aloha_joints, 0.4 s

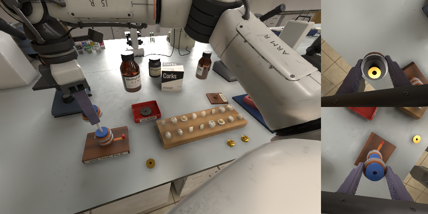R joints 114 9 -99 77 -66 91 -28, 473 -7 183, 0 0 -100, -100 -7 0, 56. L joints 110 42 -91 82 103 -104 -96, 508 251 202, 0 0 -100, 67 -74 0, 56. Torso joints 377. Base. Head -32 43. Camera 141 -44 452, 62 -39 -68, -53 -85 0
[1.919, 0.726, -1.590, 1.440, 1.805, -1.814, -1.669, 0.43, 1.995, 0.165, -1.722, 1.339, -1.147, 1.595, -0.494, 0.44, 0.377, 0.000, 0.000, 0.000, -0.560, 0.749]

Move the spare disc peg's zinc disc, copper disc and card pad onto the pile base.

[1.921, 0.726, -1.588, 1.440, 1.806, -1.817, -1.668, 0.36, 1.988, 0.167, -1.725, 1.346, -1.154, 1.587, -0.491, 0.36, 0.377, 0.000, 0.000, 0.000, -0.560, 0.748]
